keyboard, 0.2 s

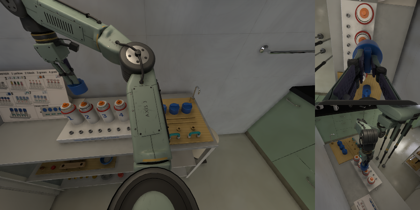R -374 247 410, 0 100 -1, -17 1 99, 13. Base. Head -5 45. Camera 547, 0 71 71, 100 0 0

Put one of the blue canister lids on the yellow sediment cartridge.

> a42 r9 s14 x13
